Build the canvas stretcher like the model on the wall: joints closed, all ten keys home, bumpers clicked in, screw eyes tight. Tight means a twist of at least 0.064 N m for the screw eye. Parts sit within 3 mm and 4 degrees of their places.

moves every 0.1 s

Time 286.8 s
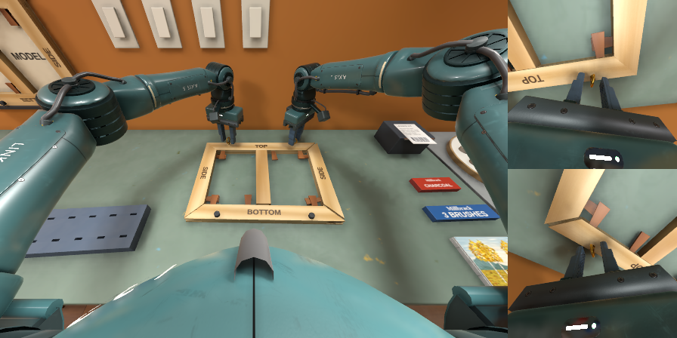C547 R536597376500600500431500428030e571520313 L475594377499600500407499537030e434533315 E500547

R500502500500465499500 L500503500500466499500
R499502500500451500500 L500503500500451500500
R500501500500446500500 L500501500499446500500
R500500500500446500500 L500499500499446500500
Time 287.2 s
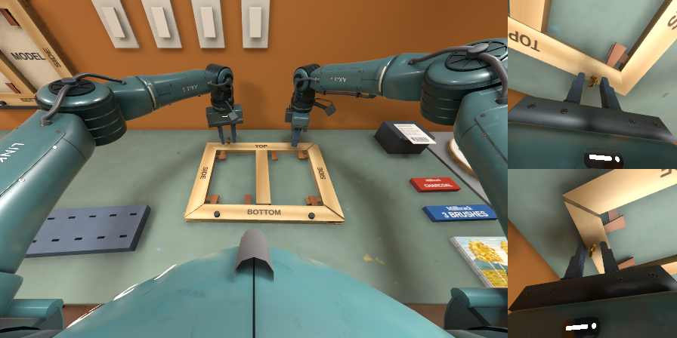C547 R536597376500600500485500401030e572522313 L475595377500600500403500478030e433533315 E500547

R500500500499446500500 L499499500500446500500
R500500500499446499500 L500500500500446500500
R500500500500446500500 L500500500499446500500
R500499500500446500500 L500500499499446500500
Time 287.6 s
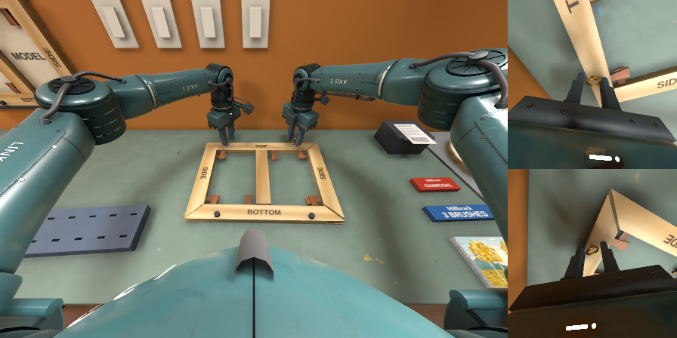C547 R536597376500600500559500419030e573524313 L475595377500600500446500416030e434533315 E500547

R500500500500445500500 L500500499500445500500
R500500500500445500500 L500500500500445500500e500494499
R500500500500446500500 L500500501500446499500
R500500500500446500500 L501499501500446499500
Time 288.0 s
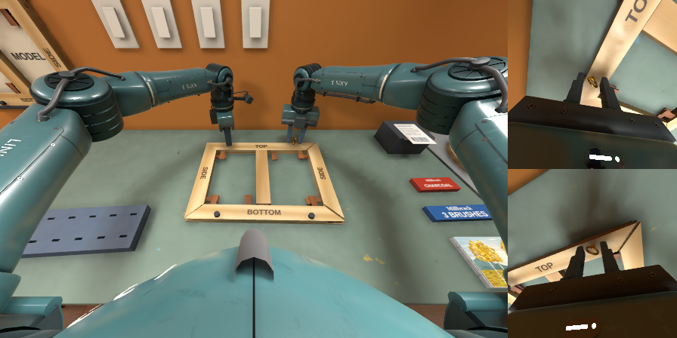C547 R536597376500600500600500494030e574526313 L475595377500600501531501405030e434531315 E500547

R500500500500446499500 L500500500499446500500
R500500500499446499500e499502500 L500499500499446500500
R500500500499446500500 L500499500499446500500
R500499500500446500500 L500500500500446500500
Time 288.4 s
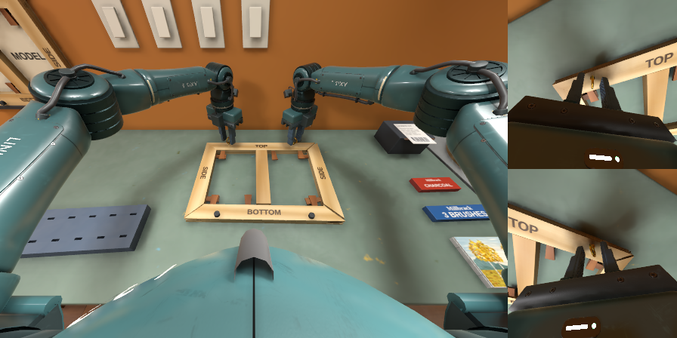C547 R536597376500600500575500566030e575527313 L475594377500600500589500454030e434530315 E500547

R500499500500446500500 L500500499500446500500
R500500500500446500500 L500500499500446500500
R500500501499445500500 L500499500499445500500
R501500500499445499500 L500500501499445500500
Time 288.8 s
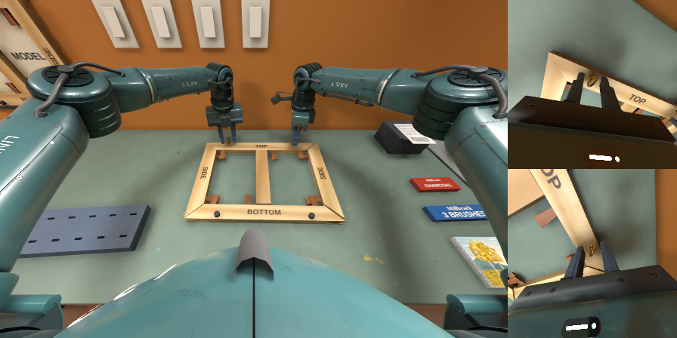C547 R536596376500600499506501600030e575529313 L475594377500600500595500531030e434529315 E500547

R500500500500446499500 L500500500500446500500
R500500500500446500500e501499500 L500500500500446500500e501493498
R500499500499446500500 L500499500499446499500
R500499500499446500500 L500499500499446499500
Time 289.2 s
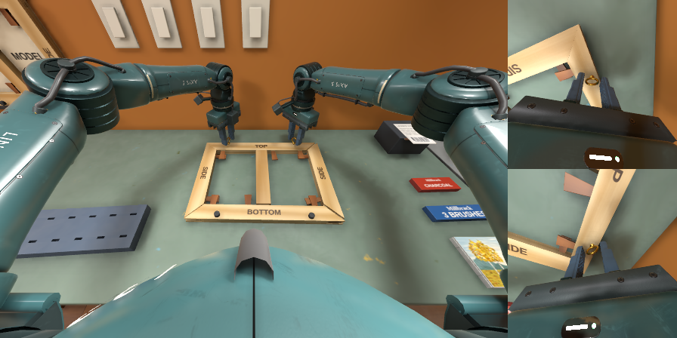C547 R536596376500600500434501576030e575529313 L475594377500600500546500589030e435527315 E500547

R500500500500446500500 L500500500500446500500
R500500501500446500500 L500500500500446500500
R500500500500446500500 L501500500499446500500
R499500500499445500500 L500499500499445500500
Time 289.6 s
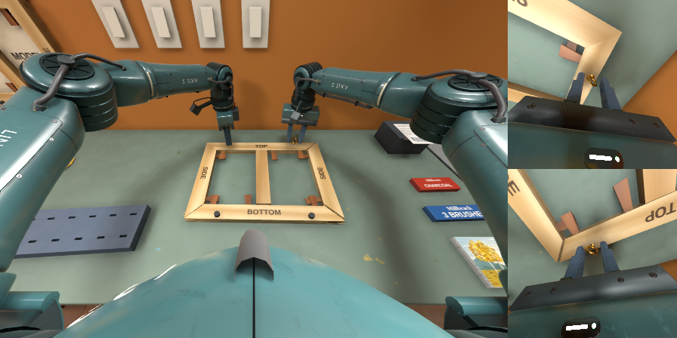C547 R536596376500600500402500517030e576531313 L475594377500600501480499598030e436526315 E500547

R500500500499446499500 L500499500499446500500
R500500500500459499500 L500499500500459500500
R500499500500480500500 L500500500500480500500
hold
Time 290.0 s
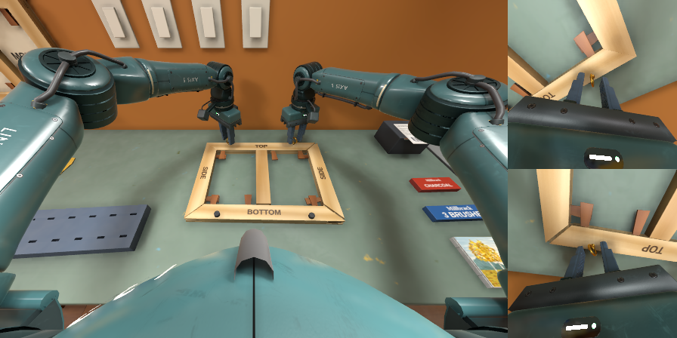C547 R536596376500600500408500461030e576532313 L475594377500600500430499572030e436525315 E500547

R500500500500500500470 L500500500500500500470
hold
hold
hold
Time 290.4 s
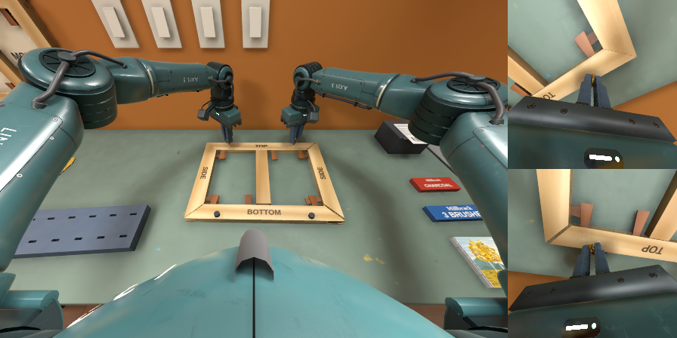C547 R536596376500600500408500461006e576532313 L475594377500600501430499572004e436525315 E500547

hold
hold
hold
R500501500500505500500 L500502500500505499500
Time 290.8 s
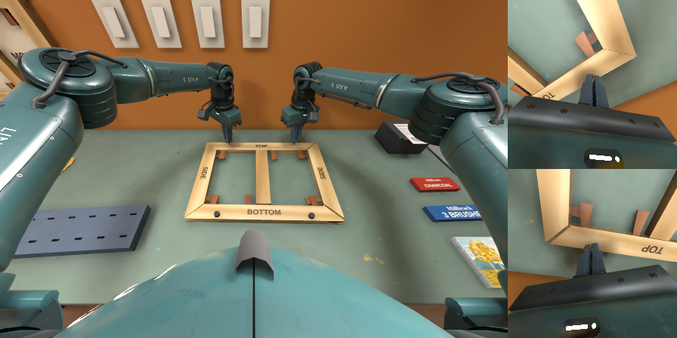C547 R536596376500600500408500462003e576532313 L475594377499600501430499572003e436524315 E500547

R500503500500513500500 L500504500500513499500
R500504500500527500500 L500504500500527499500
R500504500500543500500 L500505500499543500500
R500504500500553500500e500497499 L500505500500553500500
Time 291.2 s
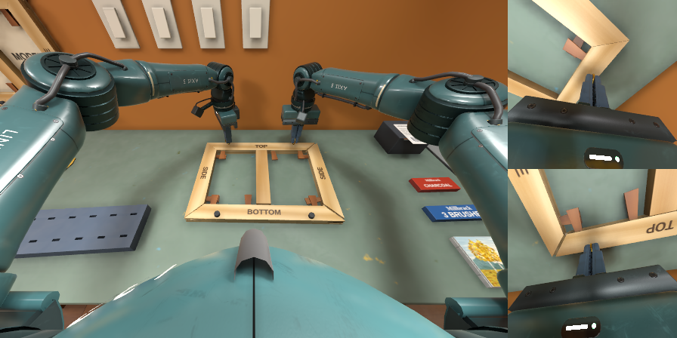C547 R536596376500600499400500508003e576532314 L475594377500600501470499595003e436526315 E500547

R500504500501556500500e500496500 L500505500500557500500
R500504500501557500500e500496500 L500505500500558500500
R500504500501557500500 L500505500499557500500
R500504500501557500500 L499504500500557501500
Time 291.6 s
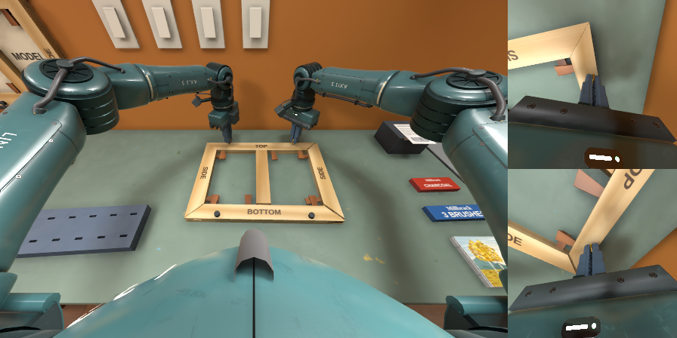C547 R536596376500600500437500578003e575530313 L475594377500600501549499587003e435527315 E500547

R500504500500557500500 L500504500500558501500
R500504500500557500500 L500504500500558501500
R500504500500557500500 L500504501500557501500
R500504500501558500500 L500504501501557501500
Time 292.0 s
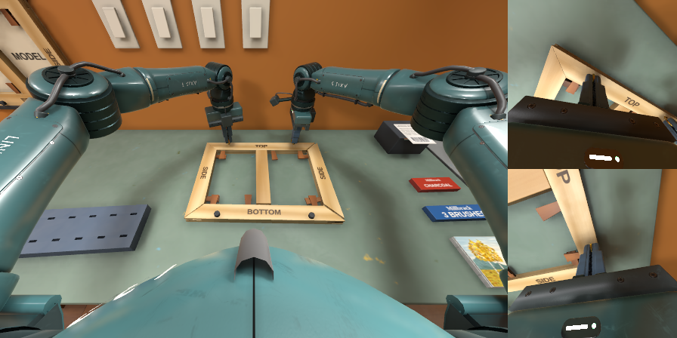C547 R536596376500600500513500599003e575530313 L475594377501600500597499524003e434529315 E500547

R500504500501558500500e499495500 L500504501501558501500e500500499
R500504500500557500500e497494500 L500504501501558501500
R500504500500557500500 L500504501501557501500
R500504500500557500500 L500504501502557500500
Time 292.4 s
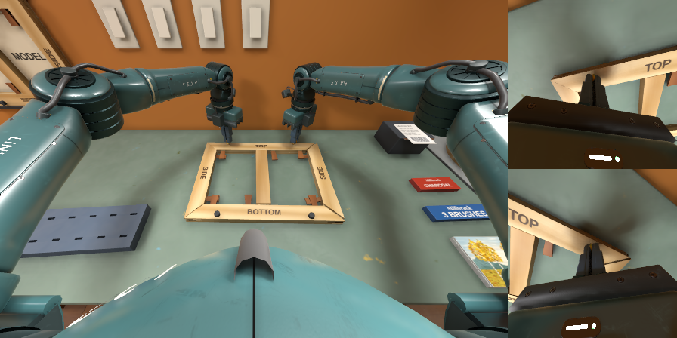C547 R536596376500600500575500566003e574527313 L475594377500600499589500454003e435530315 E500547

R500504500500557500500 L500504501502558500500
R500504500500557500500 L501505501502558500500
R500504500500557500500 L501504501501558500500
R500504500500557500500 L501504501501557499500
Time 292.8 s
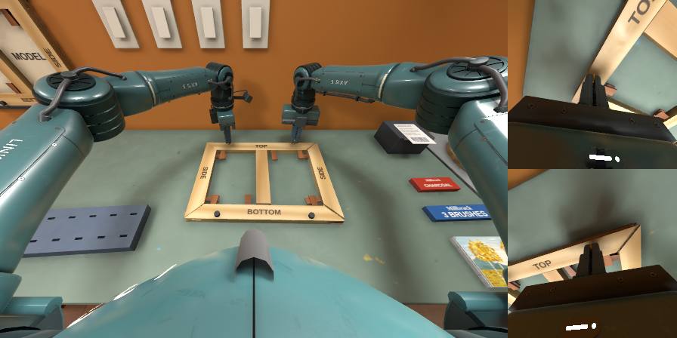C547 R536596376500600500598500480003e574526313 L475594377499600500517500402003e434531315 E500547

R500504500500557500500 L501504501501557499500
R500504500500558500500 L501504500501558499500
R500504500500558499500 L501504500501558499500
R500504500500557499500e496494499 L501504500501558499500
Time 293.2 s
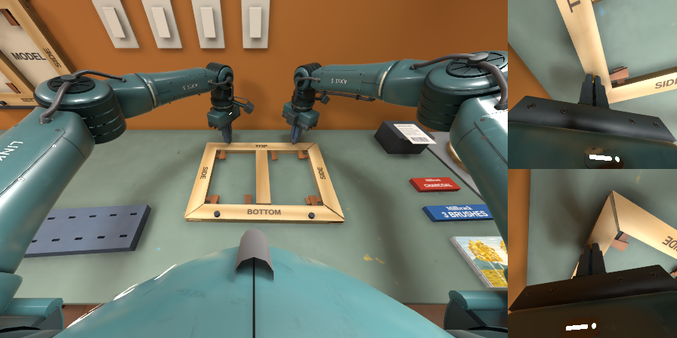C547 R536596376500600499552500415003e573525313 L474594377499600500440500420003e434532315 E500547

R500504500501557499500e495492500 L501504500500558499500
R500504500501557499500 L501504500500557499500
R500504500500557499500 L501504500500557499500
R500504500500557500500 L501504500501558499500
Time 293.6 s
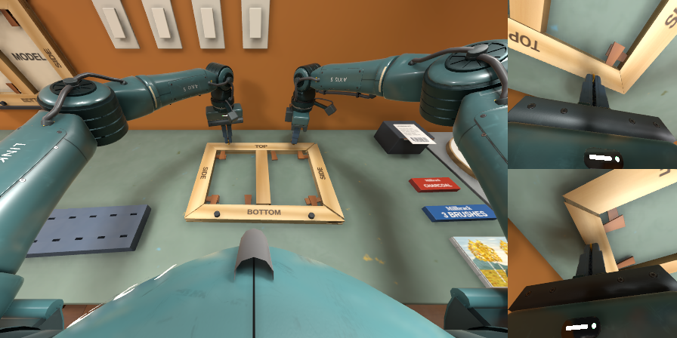C547 R536597376500600500484500401003e572522313 L475594377499600500402499479003e434534316 E500547

R500504500500557500500 L500504500501558499500
R500504500500543500500 L500504500500543499500
R500504500500521500500 L500504500500521499500
hold
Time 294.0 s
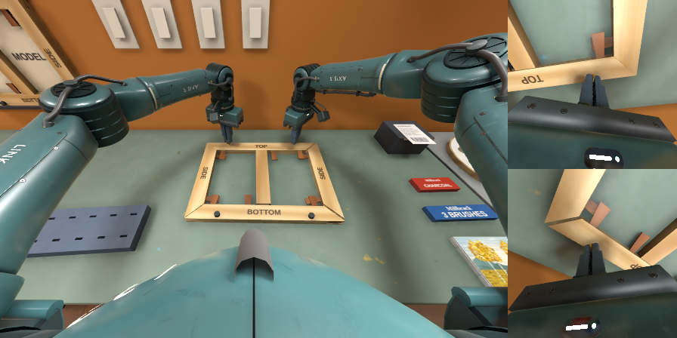C547 R536597376500600500431500427003e571521313 L475594377499600500407499537003e434534316 E500547

R500503500500501500500
hold
R500501501 L500501501500500500500
hold
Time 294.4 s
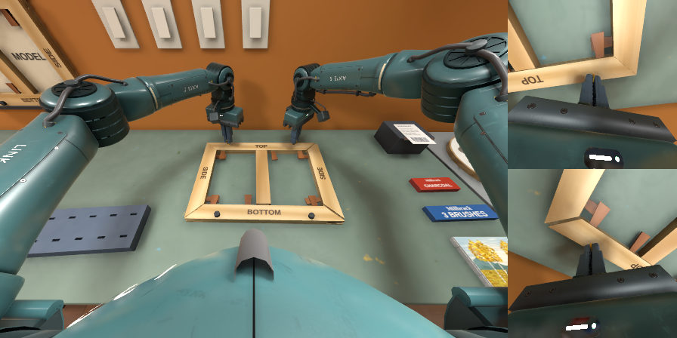C547 R536597376500600500431500428003e571521313 L475594377499600500407499537003e434534315 E500547

hold
hold
L500501500
R500501500500500500527 L500501500500500499527
hold
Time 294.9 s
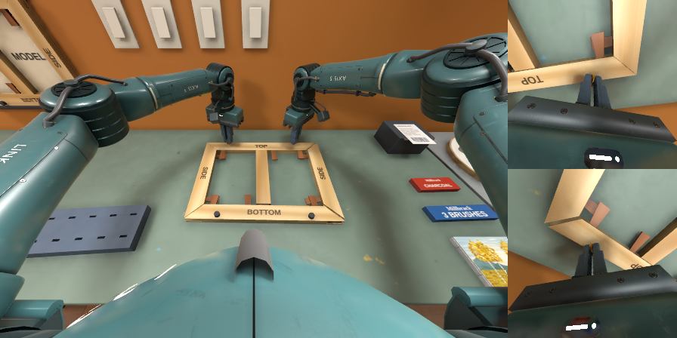C547 R536597376500600500431500427010e571521313 L475595377499600500407499537012e434534315 E500547

hold
hold
hold
hold
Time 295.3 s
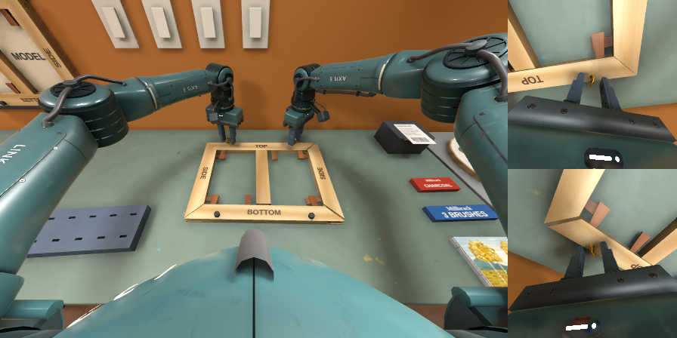C547 R536597376500600500431500427030e571521313 L475595377499600500407499537030e433534315 E500547

R500500500500490500500 L500500500500490499500
R500501499500470500500 L500502499500470499500
R500502499499453499500 L500503499500454500500
R500502500499447499500 L500502500499447500500
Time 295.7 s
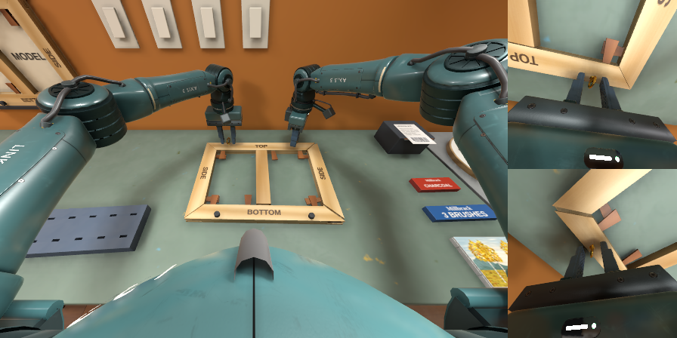C547 R536597376501600500472500404030e572522313 L475595377500600501400500492030e433534315 E500547

R499500500500446500500 L500500500499446500500
R500500500500446500500 L500499500499445500500
R500500500500445500500 L500499500500446500500
R500500500500446500500 L500500500500446500500
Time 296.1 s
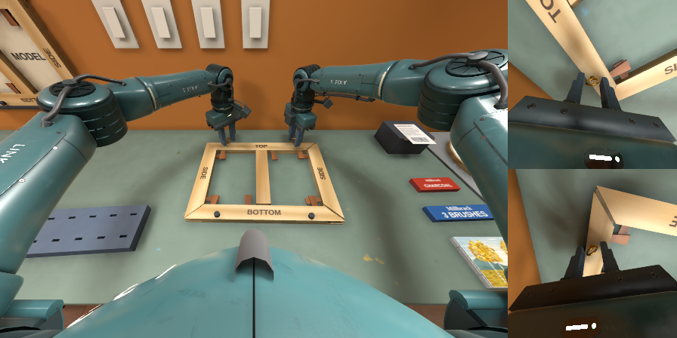C547 R536597376500600500548500412030e573524313 L475595377500600500435500424030e433534315 E500547

R500499500499446500500 L500500500500446500500
R500500500499446499500 L500500500500445499500
R500500500500446499500 L500499500500445499500
R500500500500446500500 L499499500499446500500
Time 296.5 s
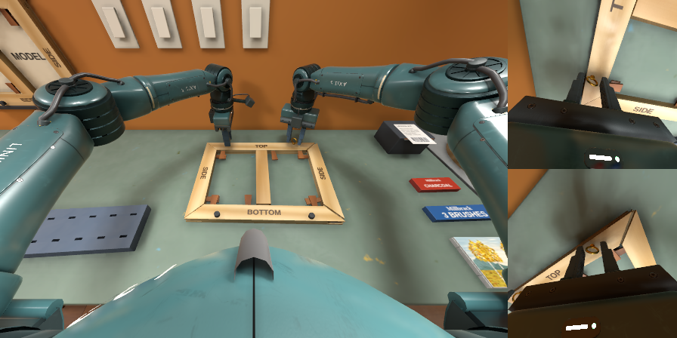C547 R536597376501600500596499471030e574526313 L475595377500600501508501400030e433534315 E500547

R500500500500445500500 L501499500499446500500e503495500
R500500500500445500500 L501500500499446500500
R500500500500446500500 L500500500499446500500
R500499500499446500500 L499500500500446500500
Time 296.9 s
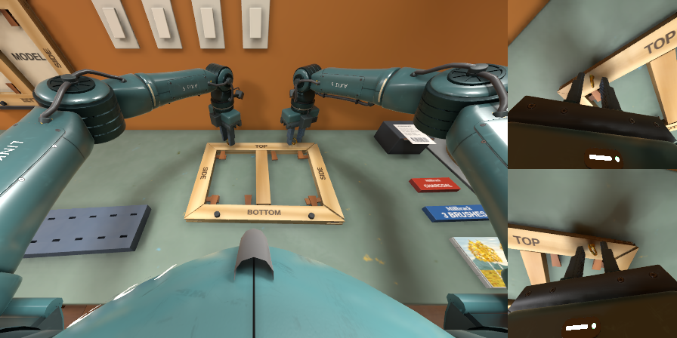C547 R536597376500600500588500547030e575528313 L475595377500600500576500435030e434532315 E500547

R500500500499446499500e499499499 L500500500500446500500
R500500500500446500500 L500500500500446500500
R500499500500446500500 L500500500499445500500
R501499500499446500500 L500499500499445500500
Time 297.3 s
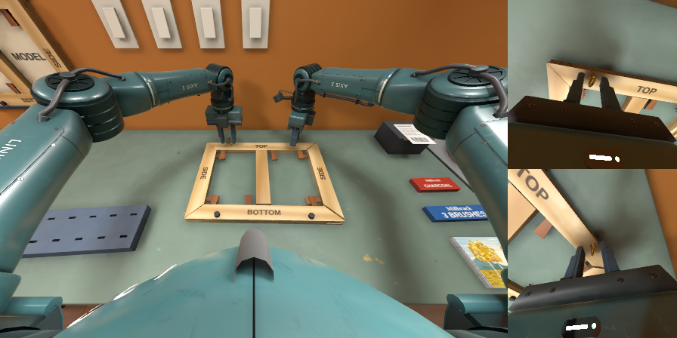C547 R536597376500600500530500595030e575529313 L475595377500600500600500508030e434531315 E500547

R500500500499446500500 L500499500500446500500
R500500500500446500500 L500500500500446500500
R500500500500446500500 L500500500499446500500e502494499
R500500500500445499500 L500500500499446500500
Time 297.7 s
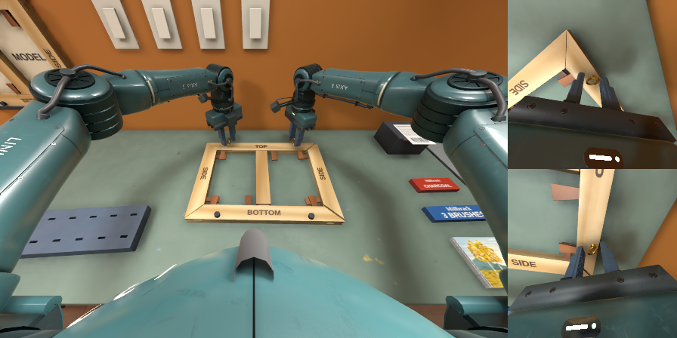C547 R536597376500600500454500589030e576531313 L475595377500600500566500575030e434531315 E500547

R500500500500445499500 L500499500500446500500
R500500500499446500500 L500500500500446500500
R500500500499446500500 L500499500500446499500
R499500500500446500500 L500500500499445499500
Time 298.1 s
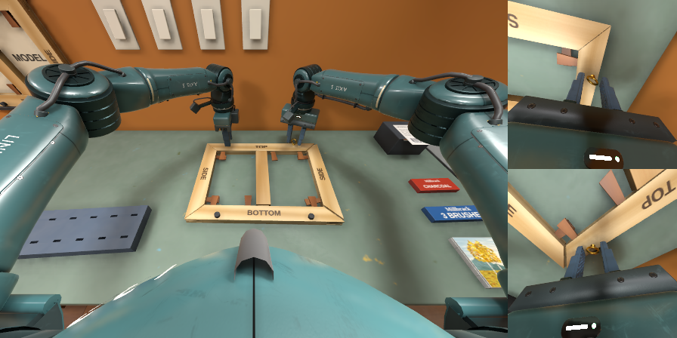C547 R536598376500600500405500530030e576532313 L475595377500600501494499600030e434529315 E500547

R500499500500446500500 L500500500499445500500
R500499500500446499500 L501500500499446500500
R500500500500455499500 L500500500500456500500
R500500500499476500500 L499500500500476500500
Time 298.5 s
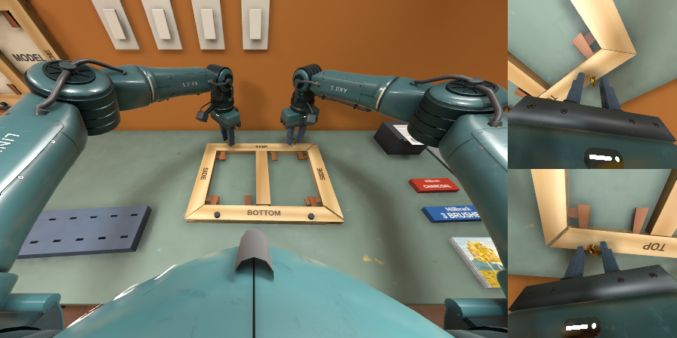C547 R536597376500600500407500463030e576533313 L475595377500600501432499573030e435528315 E500547

R500500500499493500500
hold
R500500500500500500470 L500500500500500500470
R500500500
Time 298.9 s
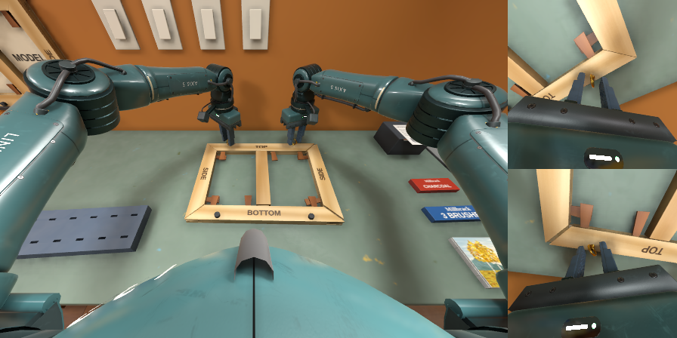C547 R536597376500600499408500461023e576533313 L475595377500600500430500572024e435528315 E500547

hold
hold
hold
hold
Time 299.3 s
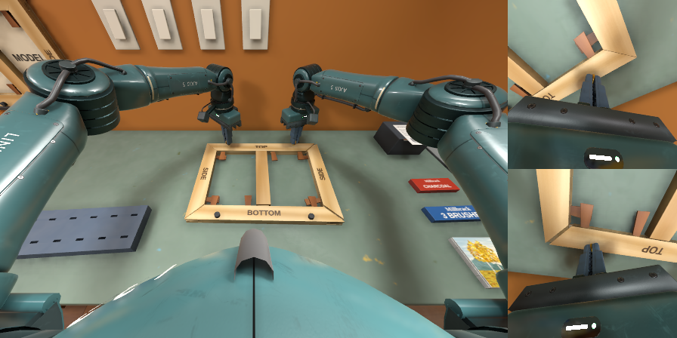C547 R536597376500600499408500462003e576533313 L475595377500600501430499572003e435528315 E500547

R500501500500504500500 L500501500500504500500
R500503500501511500500 L500502500500511500500
R500504500501523500500 L500504500500524500500
R500504500500540500500 L500504500499540500500
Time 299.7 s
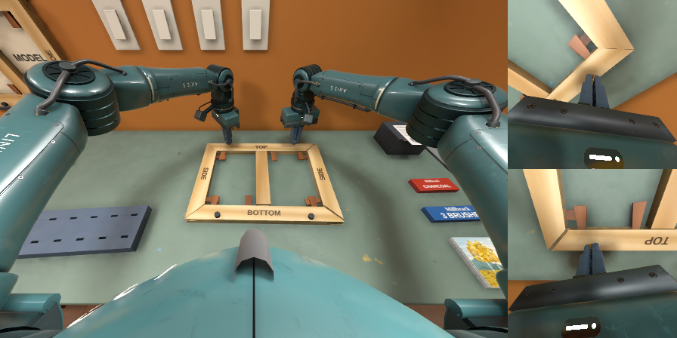C547 R536597376500600500403500477003e576533313 L475595377499600501443499582003e435528315 E500547

R500504501501552500500 L500504500499552500500
R500504501501556500500e499497500 L500504500500556500500
R500504501501557500500e500495500 L500504500500557500500e500502499
R500504500501557500500 L500504500500557500500e501502501
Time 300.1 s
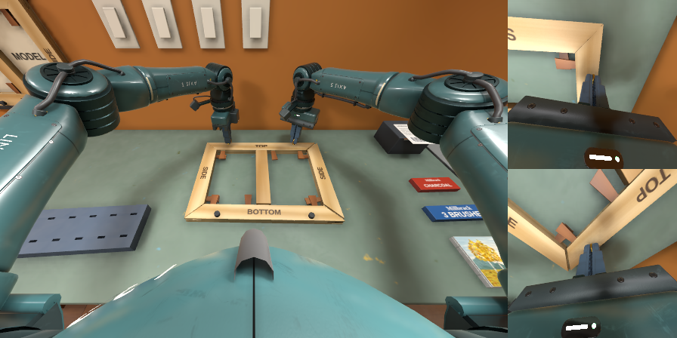C547 R536596376500600499420500560003e575531314 L475594377500600501526499596003e434528315 E500547

R501504500501557500500 L500504500500557501500
R501504500501557500500 L500504500500558501500
R501504500501558499500 L500504500500558501500
R501504500500558499500 L500504500500557501500
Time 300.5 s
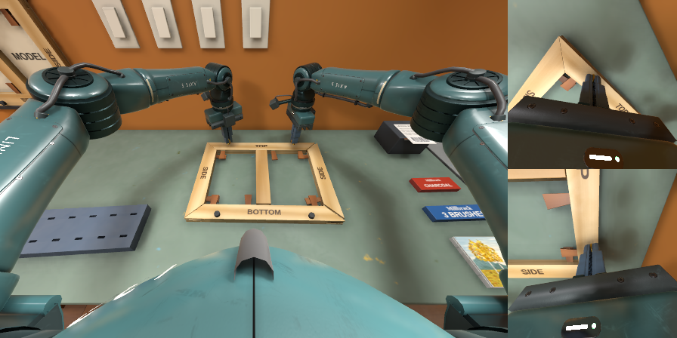C547 R536596376500600500489500599003e575530313 L475594377501600500589499547003e434530315 E500547

R501504500500557500500 L500504500501557501500
R501504500500557500500 L500504500501557501500
R501504499500557500500e499495500 L500504500501558501500
R501504499500558500500 L500504500501558501500
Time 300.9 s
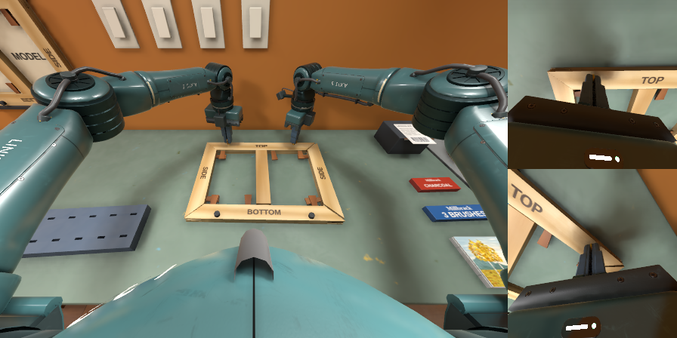C547 R536597376500600500565500576003e575529313 L475594377500600500594500467003e434531315 E500547

R501504499500558500500 L500504500501557500500
R501504499500557500500 L500504500501557500500
R501504499499557500500 L500504500501558500500
R500504499499557500500 L500504500502558500500
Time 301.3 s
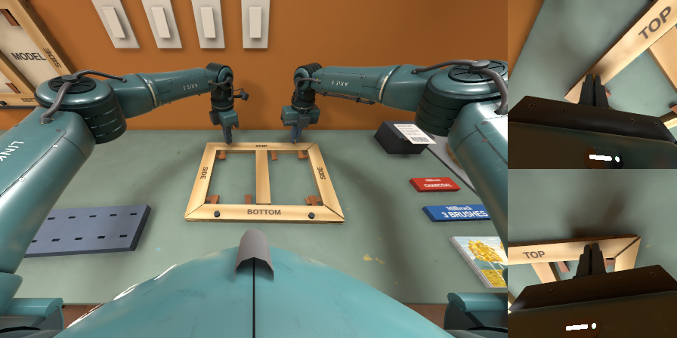C547 R536597376499600500600501504003e575527313 L475594377499600500541500409003e434532315 E500547

R500504499499557500500 L500504500501557499500
R500504499500557500500 L500504500501557499500
R500504499500558500500e497494500 L500504500501557499500
R500504499499558500500e496495500 L500504500501558499500
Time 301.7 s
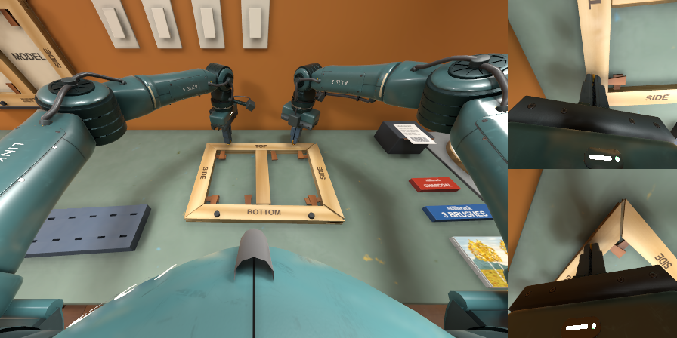C547 R536597376499600501578501438003e574526313 L475595377499600501471500404003e433533315 E500547

R499504499499557500500e495495500 L500504500500558499500
R499504499500557500500 L500504500500557499500
R499504499500557499500 L500503500500557499500
R499504499500557499500 L500503500500557499500
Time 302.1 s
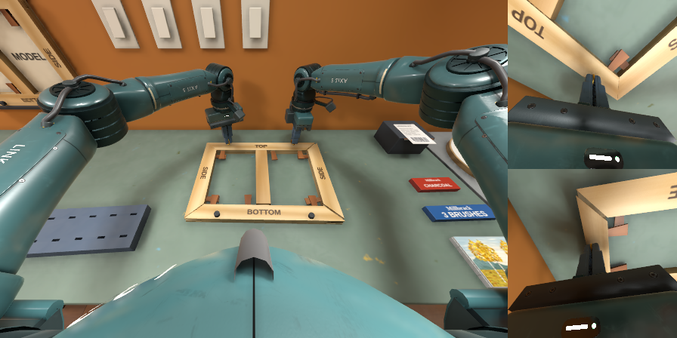C547 R536597376500600500498500400003e573523313 L474595377499600500406499465003e433534315 E500547

R499504499500557500500 L500503500500557499500
R499504500500557500500 L500503500501558499500
R499504500500547500500 L500503500501547499500
R499504500500526500500 L500503500500526499500
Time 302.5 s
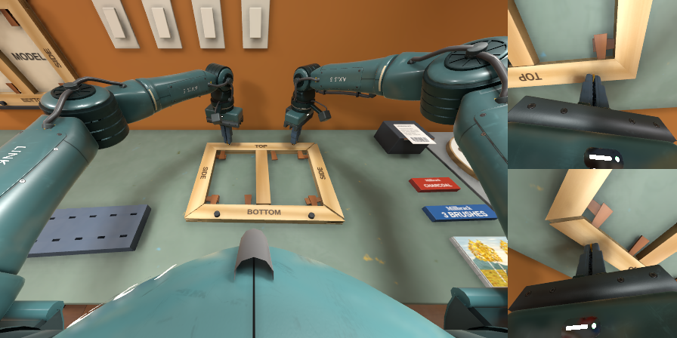C547 R536597376500600500437500423003e571522313 L474595377499600500405499531003e433535315 E500547

hold
hold
hold
R500501501
hold
hold
hold
R500500500
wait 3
R500500501500500500527 L501503500500500499527
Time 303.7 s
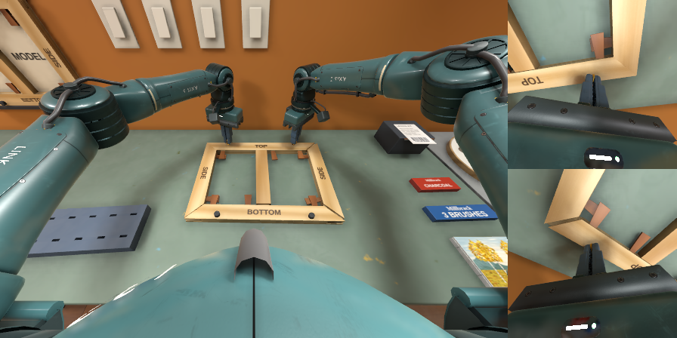C547 R536597376500600500431500427003e571521313 L474595377499600500407499538003e433535315 E500547

hold
hold
hold
hold
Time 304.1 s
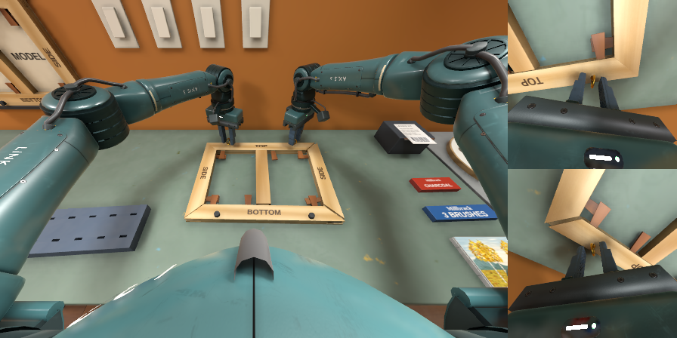C547 R536597376500600500431500427030e571521313 L475596377500600500407500538029e433536315 E500547

hold
R500501500500496500500 L500500500500496500500
R500502499500478500500 L500500500500478500500
R500503499499459500500 L499500500500458500500
